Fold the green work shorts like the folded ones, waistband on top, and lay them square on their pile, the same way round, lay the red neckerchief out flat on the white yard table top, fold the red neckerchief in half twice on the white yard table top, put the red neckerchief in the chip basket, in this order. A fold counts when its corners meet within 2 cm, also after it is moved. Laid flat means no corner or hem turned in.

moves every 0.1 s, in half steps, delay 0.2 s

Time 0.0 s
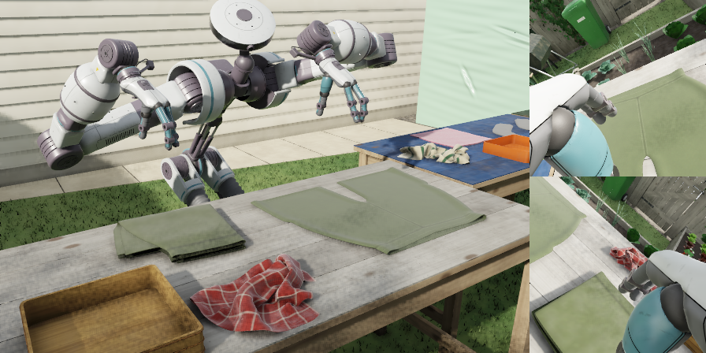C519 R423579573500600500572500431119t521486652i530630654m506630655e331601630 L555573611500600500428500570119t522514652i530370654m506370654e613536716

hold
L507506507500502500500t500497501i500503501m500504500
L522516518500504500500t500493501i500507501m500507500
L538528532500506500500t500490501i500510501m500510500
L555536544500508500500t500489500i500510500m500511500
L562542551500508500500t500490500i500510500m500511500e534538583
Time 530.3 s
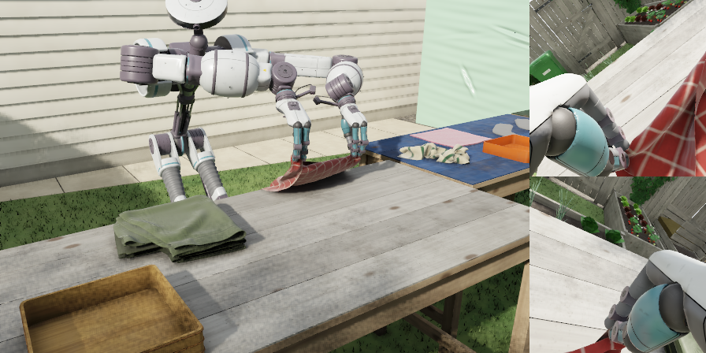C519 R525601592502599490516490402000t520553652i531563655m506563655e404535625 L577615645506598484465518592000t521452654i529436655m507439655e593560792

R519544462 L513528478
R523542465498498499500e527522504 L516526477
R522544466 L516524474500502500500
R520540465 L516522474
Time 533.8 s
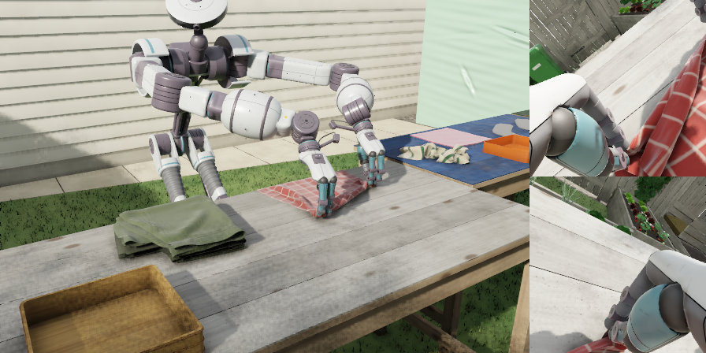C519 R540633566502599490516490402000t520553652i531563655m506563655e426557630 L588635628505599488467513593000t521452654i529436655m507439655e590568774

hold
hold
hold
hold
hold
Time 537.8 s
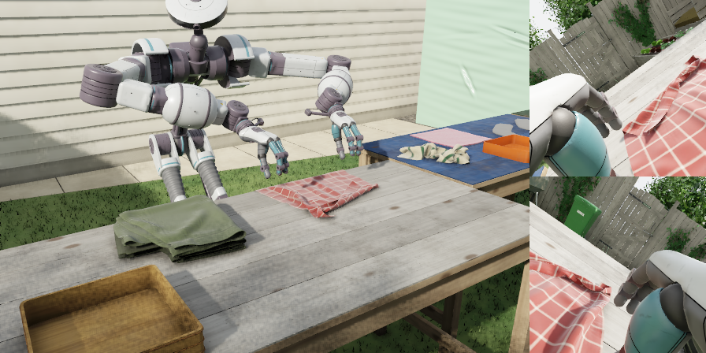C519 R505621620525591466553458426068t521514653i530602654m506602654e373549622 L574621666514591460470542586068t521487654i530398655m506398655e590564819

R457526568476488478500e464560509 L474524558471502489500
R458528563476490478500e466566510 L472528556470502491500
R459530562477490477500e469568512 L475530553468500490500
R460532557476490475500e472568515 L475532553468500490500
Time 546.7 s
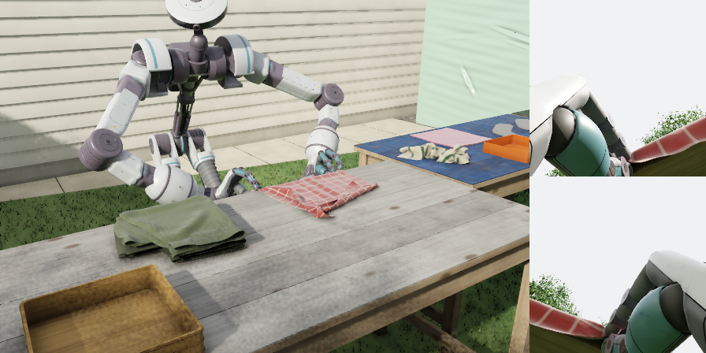C519 R492642636574505433504400497002t523534653i528551651m507562655e361605637 L566642680532506405498600505001t521465654i529449650m505439654e580599819

R501480498505500503500e496482492 L501476498504500501500
R500464500507500505500e485472490 L501460498506500502500
R501448498508500506500e478466489 L501444498509500501500t504463487
R499436494512502511500t503535488e473456486 L502430494514500505500t503460486
R500428490514502515500t503540488e470446484 L501422491518500506500t503456486
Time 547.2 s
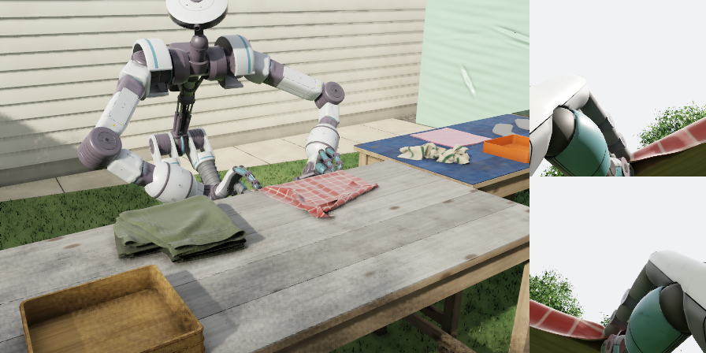C519 R492640636573510433507400493001t522531654i528548649m507557653e360603636 L566641680532510406497599509000t522469655i529452649m506444652e581596821

R500426490511500513500e472446485 L498420489517500504500
R497426490507500510500i500501500e475450487 L497424490513500502500i500500501
R495432494504502508500 L493428495508500499500t503439485m500500501
R493512500498502499500e503508502 L491516506498502499500
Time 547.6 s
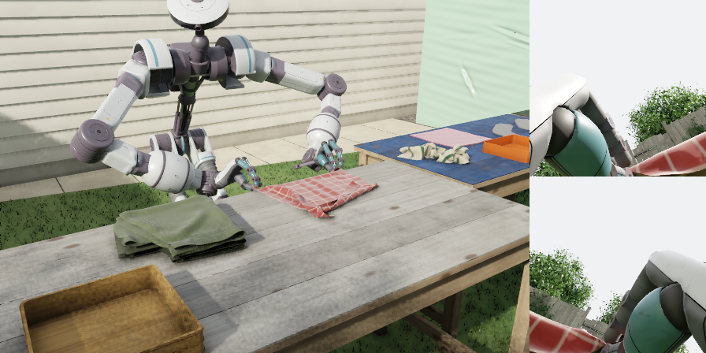C519 R493635633571526434518403482013t526512655i529541646m507551649e355595633 L567635677531526408491597524014t522489656i529459645m507449649e583587825

R505562503i500490495 Lt506467488i500510495m501502499
hold
Lt506468488
hold
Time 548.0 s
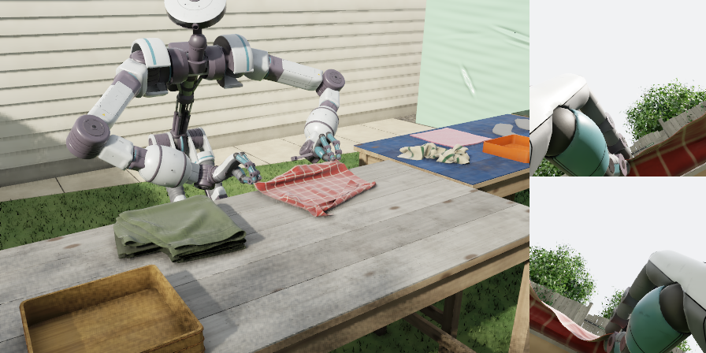C519 R492633634571527435519404480000t521539653i529553651m507551649e354594633 L565630678530527408491596525000t519460653i529448651m506446651e583584827

Lm500505498
hold
hold
hold
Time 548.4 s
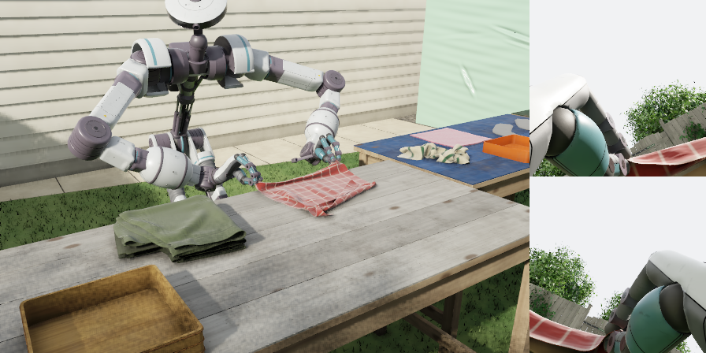C519 R492632634571526434518403481000t521539653i529553651m507551649e355594633 L565630678530526408491597524000t519460653i529448651m507445652e583585827

hold
R502484494504500505500 L502488494506500502500
R504470483509500511500 L506474485514498505500
R506450475514500515500 L510454475520498507500
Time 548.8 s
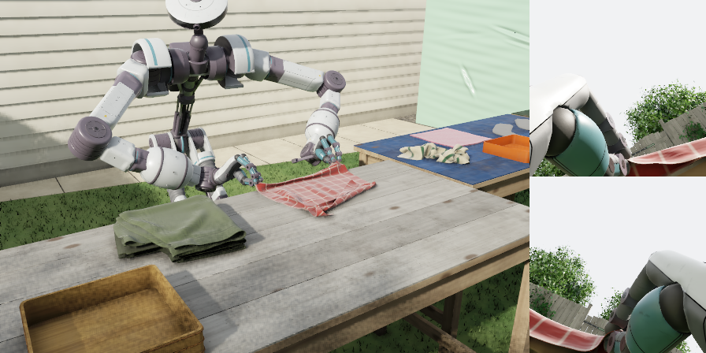C519 R492633634571526434518404481000t521539653i529553651m507551649e355594633 L565630678530526408491597525000t519460653i529448651m507445652e583585827

R507442473518502520500e477436484 L509446474526498509500
R507434473519502521500e481426482 L508440471527500510500
R507432476521502522500e480424483 L507438473529500511500
R505436476521502522500t503527490e479428488 L507440476529500511500
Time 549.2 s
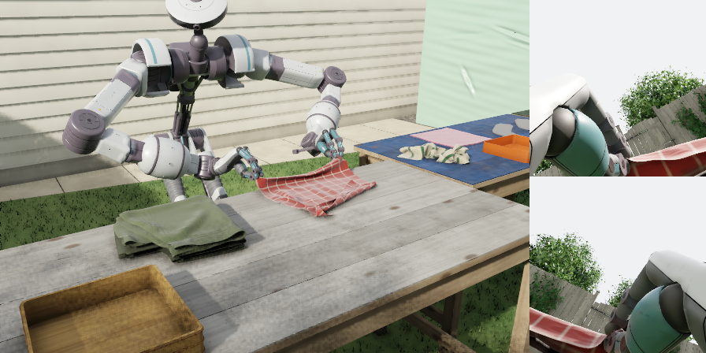C519 R493625630567539437527408472000t521539653i529553651m507551649e351586631 L567624674530538413487592536000t519460653i529448651m507445652e584579828

R503434478520502524500e484424488 L506438477527498510500
R502436480520502524500e485424490 L502440480527498510500
R501434481521502522500e491418491 L500438483527500510500
R499434484519502521500e495416494 L499436484530500509500
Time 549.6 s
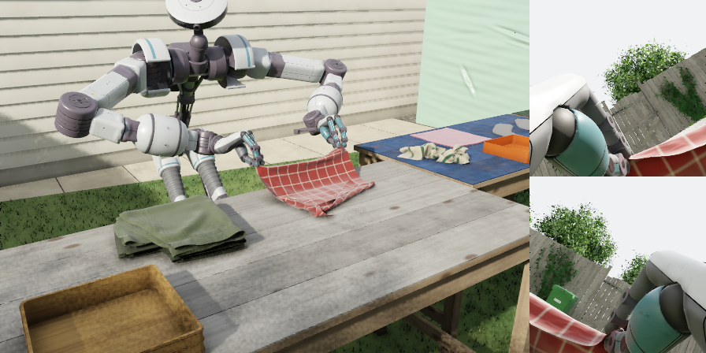C519 R494613625559557443540418460000t521539653i529554652m507552649e348571628 L568613669527557422480582553000t519459653i529448651m507445652e586570830

R496434488519502521500 L496436488529500511500
R495432489519502521500 L494436491527498510500
R493430490519504518500e494418501 L490434493525498510500
R490428493517504517500 L487432494523498509500e510472475
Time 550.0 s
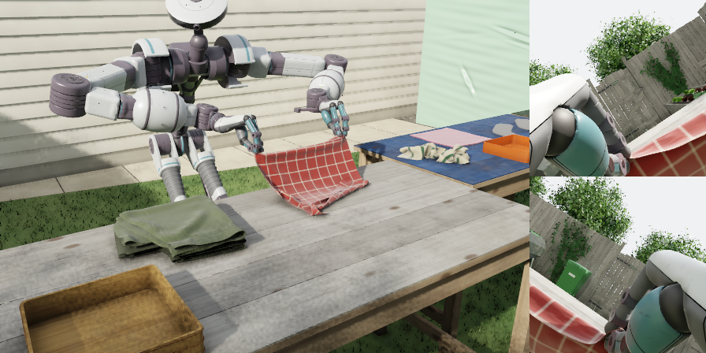C519 R494601622549572451551431449000t521540653i529554652m507552650e346555627 L568601666523572435476569568000t519459653i529447651m507444652e587563829

R490428497517504517500 L488430496523498509500e509472470
R488428499517504517500 L488428499521498508500e509468470
R486430500519504518500 L486432500523498509500
R486432500519504518500 L484432501523498509500
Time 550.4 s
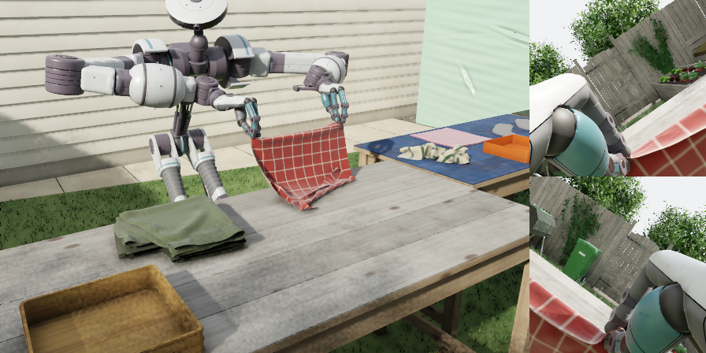C519 R492587621538583459557444440000t521540652i529554652m507552650e345539628 L566587665519583448471556578000t519459653i529447651m507444652e589558824

R486428502518504516500 L483430503525498510500
R485434507519504518500e501436513 L484432506525498510500
R485434511517504517500e502436514 L483434510523496509500
R483438517515504513500 L480436515520496507500
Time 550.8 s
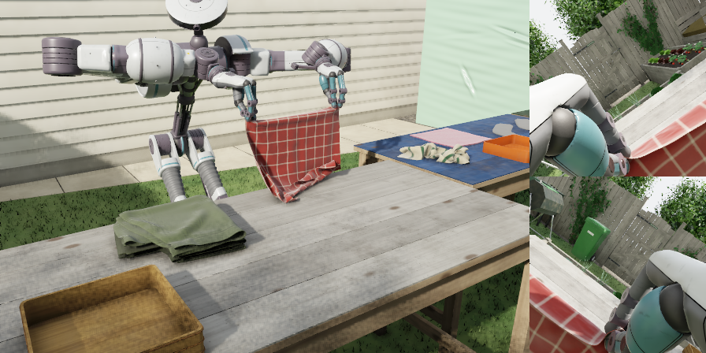C519 R489574622527591470562459433000t521540652i529554652m507552650e344527630 L563574666514591462467541585000t519459653i529447651m507444652e591553817

R479444522512504511500 L478440521515498506500
R474444526510506510500 L473440525512498504500
R470448532509506509500 L471446531512498504500
R468452538509506509500e488464516 L468450534511498505500
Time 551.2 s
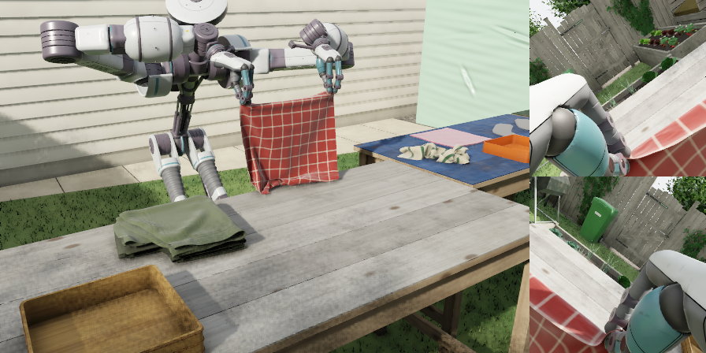C519 R485561626518596479563472427000t521540652i529554652m507552650e344517633 L558561670510596474464527589000t519459653i529447652m507444653e592547809

R468458538509504509500e490480510 L469454537511498505500
R469464537509504509500e493498503 L470460535509498504500
R471472534508504506500 L472468532510498503500
R479480527507504505500 L478480524508498503500
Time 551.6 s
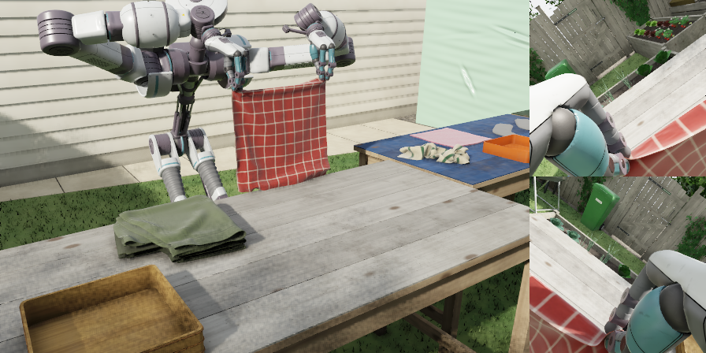C519 R478552633512598484562480424000t521540652i529555652m507552650e342511635 L552551677507598481462520590000t519459653i529446652m507444653e592543806

R486486520 L486484517506498502500
R493494510 L495492511
R498498503500500503500
hold
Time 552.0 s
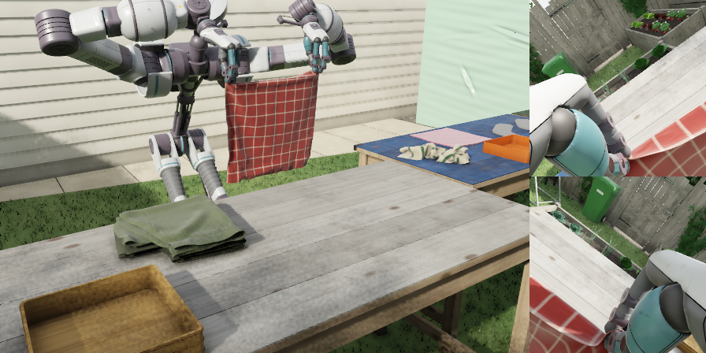C519 R473547639509599488561485422000t521540652i529555652m507552650e341510636 L547546682506599486460515591000t519459653i529446652m507444653e592540805

hold
hold
hold
hold
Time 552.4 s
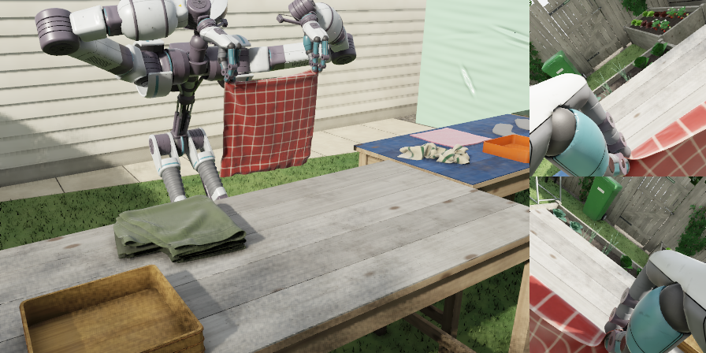C519 R473547640508599489561486422000t521540652i529555652m507552650e341510636 L547546683506599487460514591000t519459653i529446652m507444653e592540805

hold
hold
hold
hold
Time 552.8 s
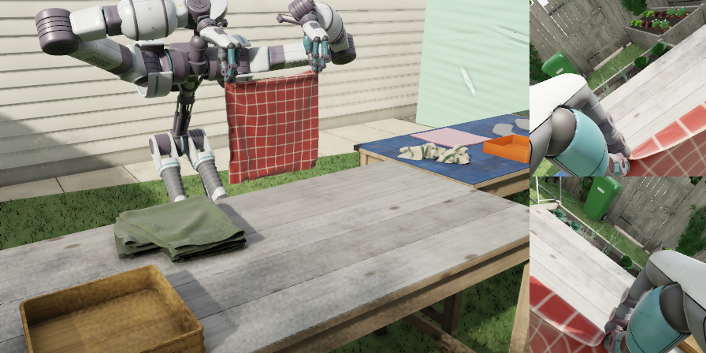C519 R473547640508599489561486422000t521540652i529555652m507552650e341510636 L547546683506599487460514591000t519459653i529446652m507444653e592540805

hold
hold
hold
hold
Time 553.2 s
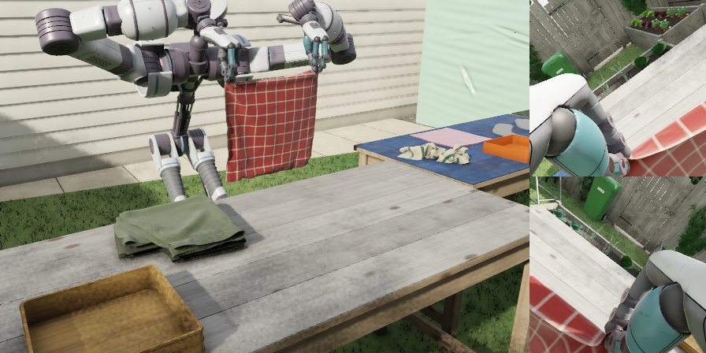C519 R473547640508599489561486422000t521540652i529555652m507552650e341510636 L547546683506599487460514591000t519459653i529446652m507444653e592540805

hold
hold
hold
hold
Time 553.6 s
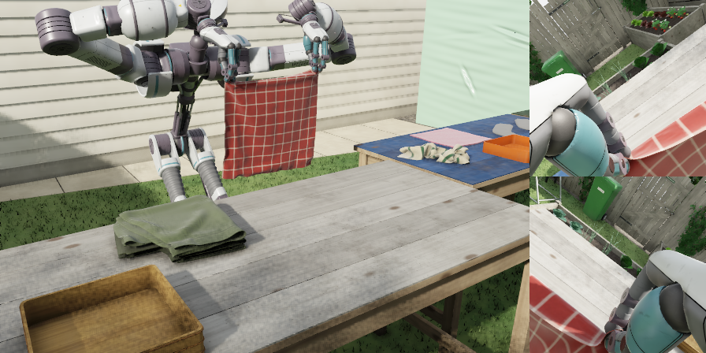C519 R473547640508599489561486422000t521540652i529555652m507552650e341510636 L547546683506599487460514591000t519459653i529446652m507444653e592540805

hold
hold
hold
hold
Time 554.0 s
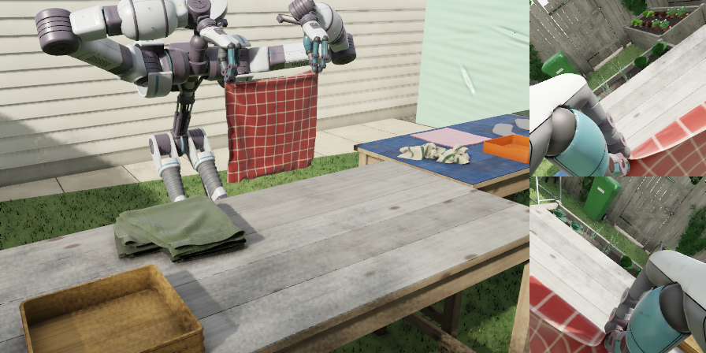C519 R473547640508599489561486422000t521540652i529555652m507552650e341510636 L547546683506599487460514591000t519459653i529446652m507444653e592540805

hold
hold
hold
hold
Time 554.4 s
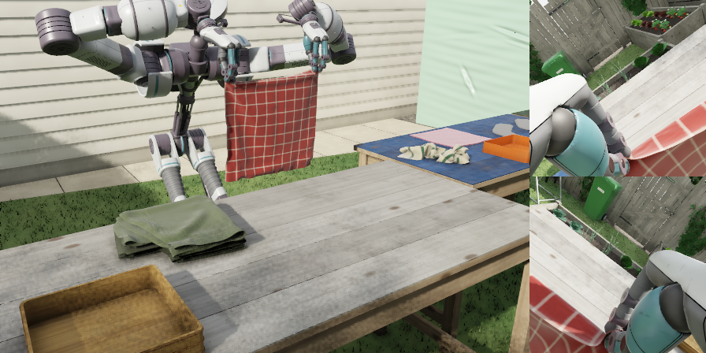C519 R473547640508599489561486422000t521540652i529555652m507552650e341510636 L547546683506599487460514591000t519459653i529446652m507444653e592540805

hold
hold
hold
hold
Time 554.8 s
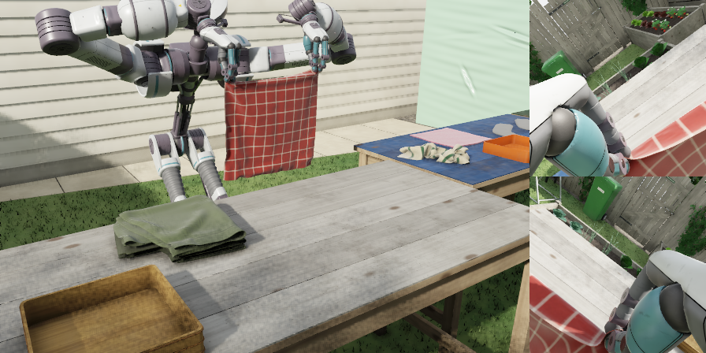C519 R473547640508599489561486422000t521540652i529555652m507552650e341510636 L547546683506599487460514591000t519459653i529446652m507444653e592540805

hold
hold
hold
hold
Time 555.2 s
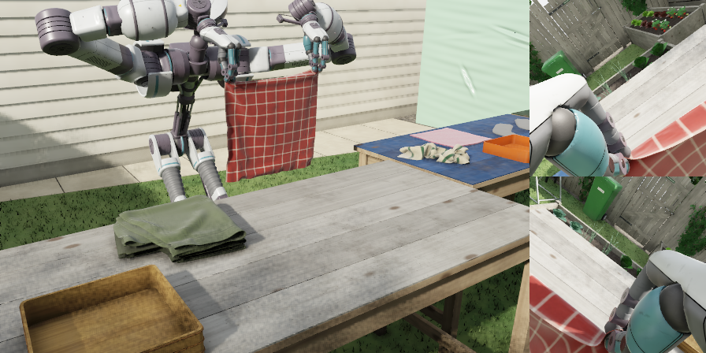C519 R473547640508599489561486422000t521540652i529555652m507552650e341510636 L547546683506599487460514591000t519459653i529446652m507444653e592540805

R501512498 L501512498
R501526498 L501526496
R502544494501500498500 L503542492e499506509
R504552491 L506550487
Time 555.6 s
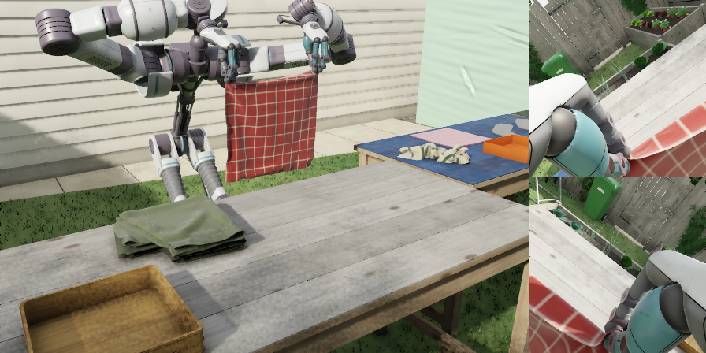C519 R473548640508599489561486422000t521540652i529555652m507552650e341510636 L547547683506599487460514591000t519459653i529446652m507444653e592540805

R506556487 L509554484
R509556487e509520491 L511556481
R512554484 L513554478
R512550479 L515552476
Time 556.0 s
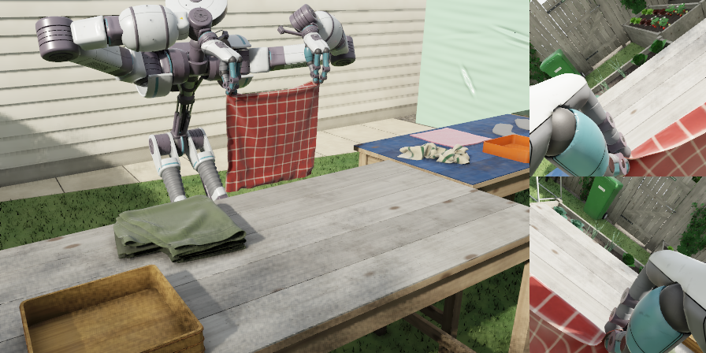C519 R474559638509599489561486422000t521540652i529555652m507552650e341515634 L548557680506599487460514591000t519459653i529446652m507444653e592543806

R516548474 L518546471
R519544467 L519544467
R521542463e514518490 L521540463
R521538461e513516492 L522540462
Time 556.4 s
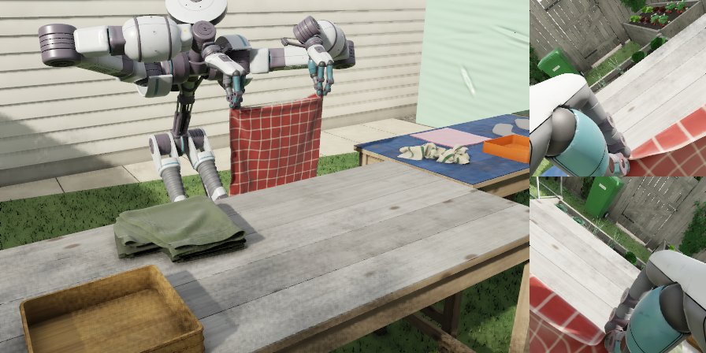C519 R477569633509599489561486422000t521540652i529555652m507552650e343520632 L552567675506599487460514591000t519459653i529446652m507444653e592546805

R522536462e516514492 L522536462
R522536459 L522536462
R523536460 L523534460
R522536459 L523538460
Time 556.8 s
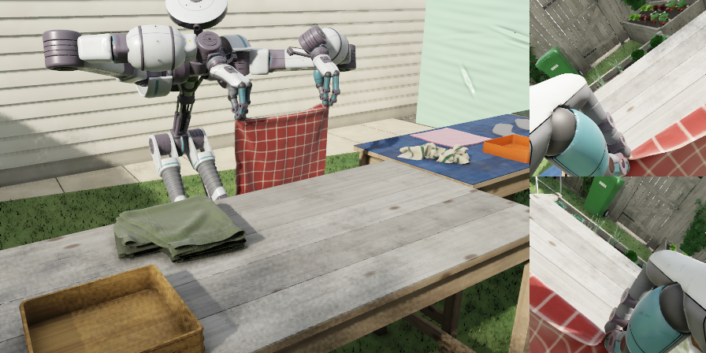C519 R481576626508599489561486422000t521540652i529555652m507552650e346523630 L556575667505599487460514591000t519459653i529446652m507444653e593550801

R522536459 L523536460
R522536459e519516491 L525536461e500508476
R523536460e520514492 L523534460
R523534460e520512492 L523534460
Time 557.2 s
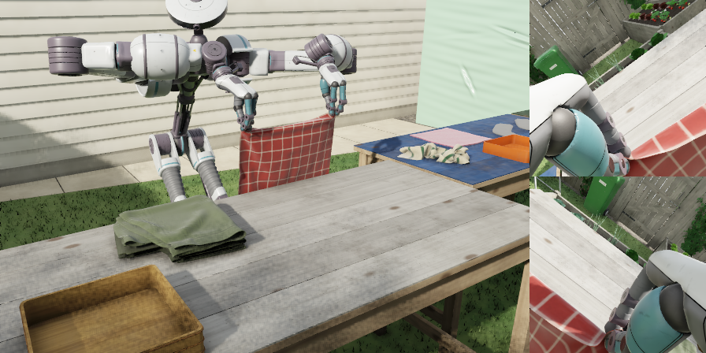C519 R486584617508599489561486422000t521540652i529555652m507552650e349528628 L561582659505599487460514591000t519459653i529446652m507444653e593553796

R523536460 L523536460
R522536459 L523536460
R522538459 L523538460
R522536459 L523536460
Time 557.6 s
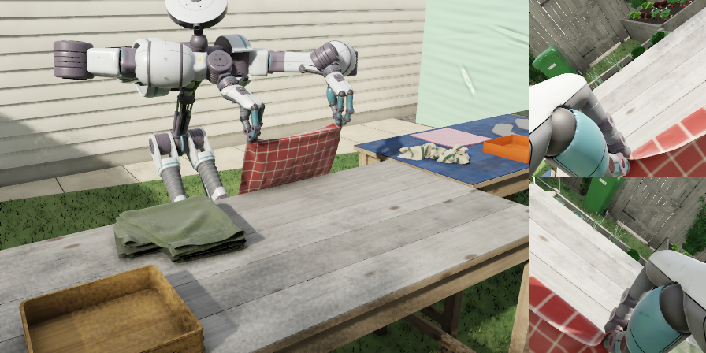C519 R491591609509599489561486422000t521540652i529555652m507552650e354530626 L565589651505599487460514591000t519459653i529446652m507444653e593554791

R523534460 L523534460
R523534457e525516493 L525534459
R526530457e527508492 L525532459
R524530456 L526530457e496508468
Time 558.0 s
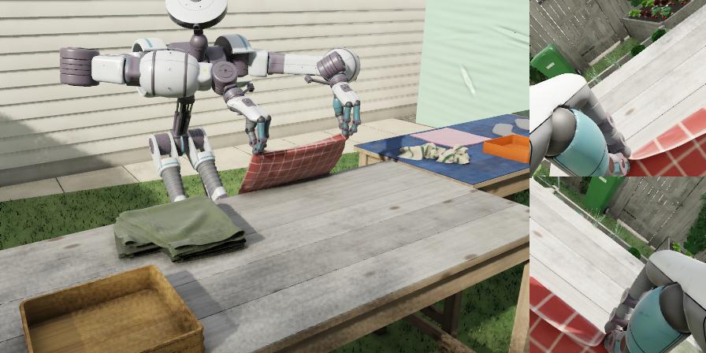C519 R495598601508599489560486421000t521540652i529555652m507552650e358535625 L570597643505599487460514591000t519459653i529446652m507444653e592558785

R524528456 L526528457
R524526456 L525524454
R525524454 L526522452
R526518452 L529518452
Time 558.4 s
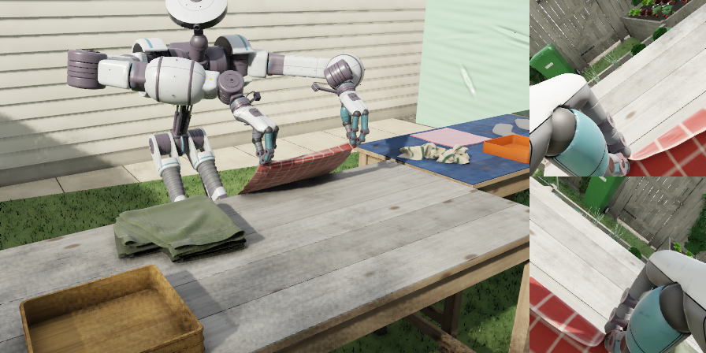C519 R501604592509599489561486422000t521540652i529555652m507552650e364537624 L575603634505599487460514591000t519459653i529446652m507444653e592560778

R528518451 L529518452
R528516451e534506497 L529516452e492504460
R528514451 L529514452e491498457
R526512452 L529512452
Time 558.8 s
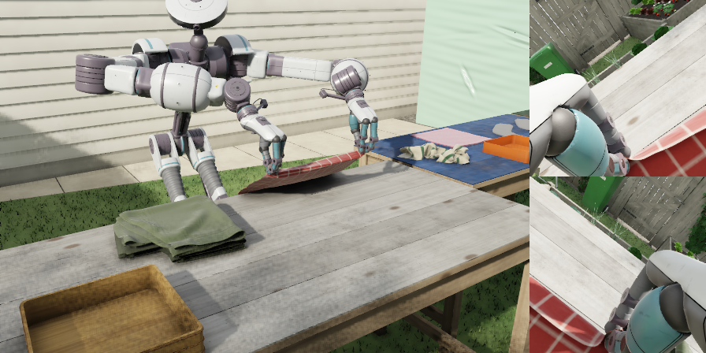C519 R506608582509599490560486421000t521540652i529555652m507552650e370541622 L580607624505599488460513591000t519459653i529446652m507444653e590563770

R524508456 L524512456
R523506460 L523506460
R516504470 L516502470
R512502479 L512502479
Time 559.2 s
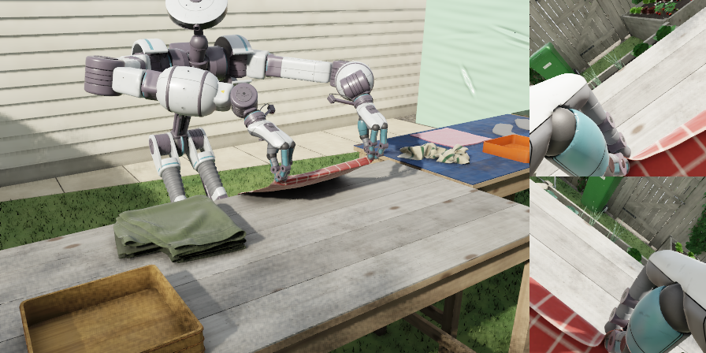C519 R511610573509599490560486421000t521540652i529555652m507552650e377542622 L586609615505599487460513591000t519459653i529446652m507444653e588563762

hold
R502498497 L504500498
hold
hold
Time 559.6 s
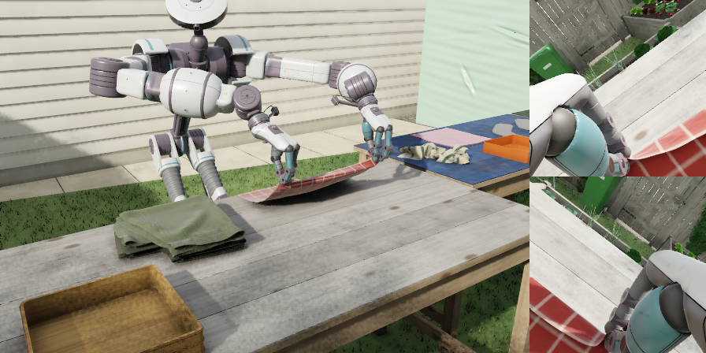C519 R513611569509599489560486422000t521540652i529555652m507552650e381543622 L588610611505599487460514591000t519459653i529446652m507444653e587564758

L500500500
hold
hold
hold
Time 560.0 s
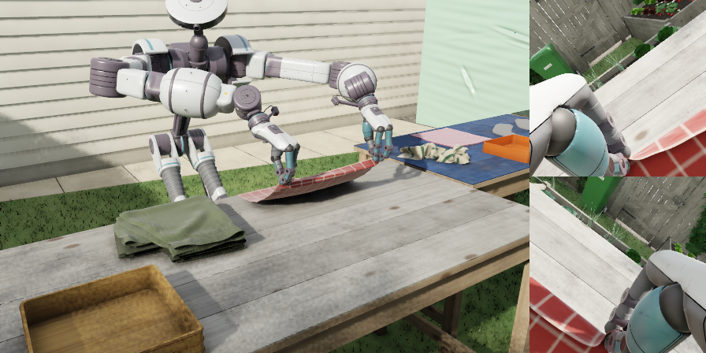C519 R513611569509599489560486422000t521540652i529555652m507552650e381543622 L588609611505599487460514591000t519459653i529446652m507444653e587564758

hold
L502500501
hold
hold
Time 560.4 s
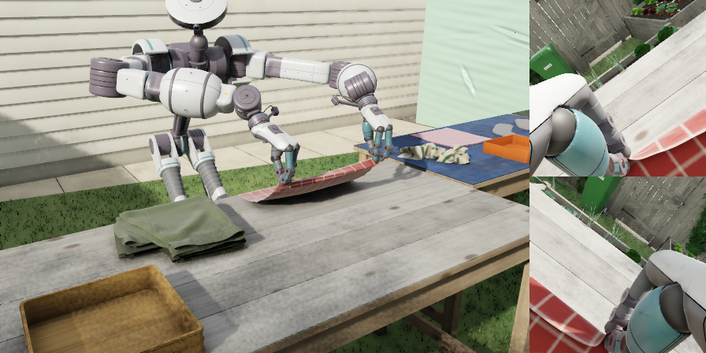C519 R513611569509599489560486422000t521540652i529555652m507552650e381543622 L588609611505599487460514591000t519459653i529446652m507444653e587564758

hold
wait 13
R502500497 L502500497
R505500493e507494500 L503500492
R507500490 L504500488
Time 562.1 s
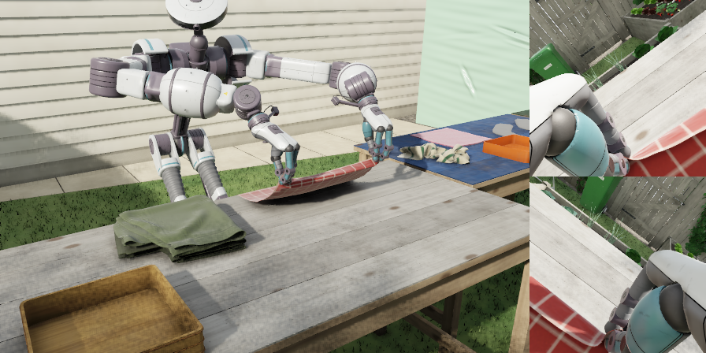C519 R513611569509599489560486422000t521540652i529555652m507552650e381543622 L588609611505599487460514591000t519459653i529446652m507444653e587564758

R508500489 L505500486
R511500488 L508498486
R511502488499500502500 L506498485
R508502489 L505500486
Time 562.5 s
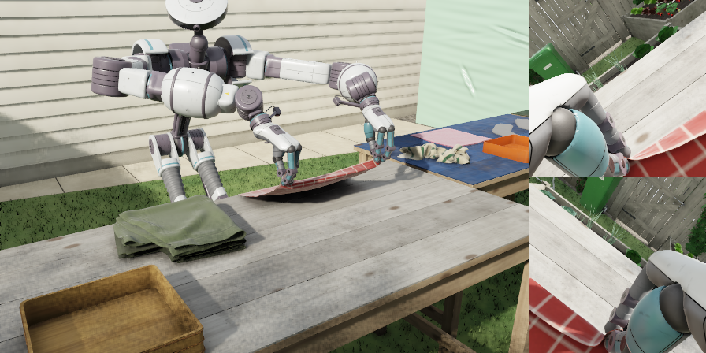C519 R515611567509599489560486422000t521540652i529555652m507552650e382543622 L589609609505599487460514591000t519459653i529446652m507444653e586564756

R507500490 L506500487
R506500492 L506500492e497492490
L502498494
R501500498
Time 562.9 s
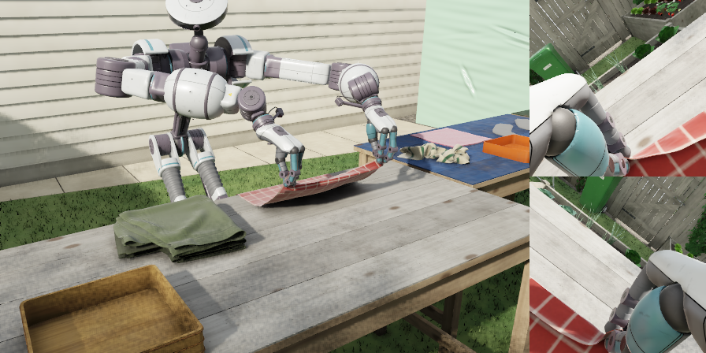C519 R517611565508599489561486422000t521540652i529555652m507552650e385543622 L590610606505599487460514591000t519458653i529446652m507444653e585564753

hold
hold
hold
hold
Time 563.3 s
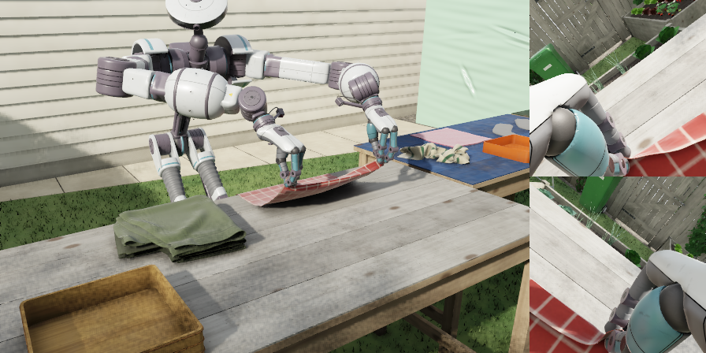C519 R517611565508599489561486422000t521540652i529555652m507552650e386543622 L590609606506599487460514591000t519459653i529446652m507444653e585563753

L500500500
R502500501
hold
hold
hold
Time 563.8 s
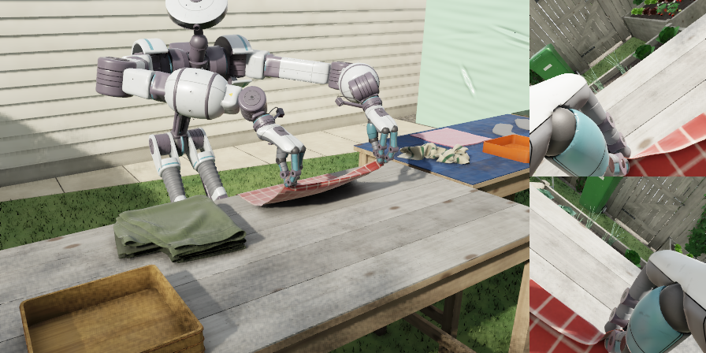C519 R517611565508599489561486422000t521540652i529555652m507552650e386543622 L590609606506599487460514591000t519459653i529446652m507444653e585563753

hold
hold
hold
hold
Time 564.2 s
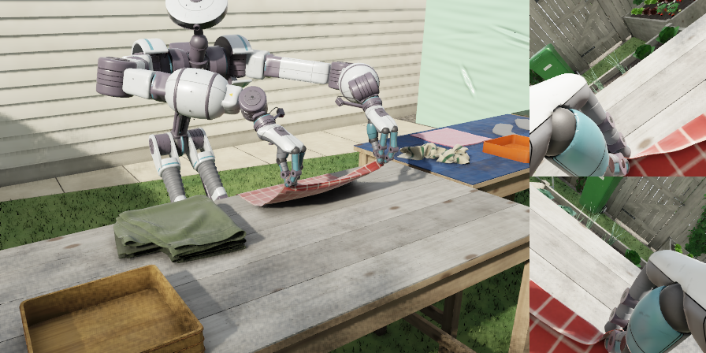C519 R517611565508599489561486422000t521540652i529555652m507552650e386543622 L590609606506599487460514591000t519459653i529446652m507444653e585563753

hold
R495492507 L495494507
R492486514497500498500 L492486514497502498500
R485478524496500495500 L487478525495502497500
R482476532496500495500 L481474533495500497500
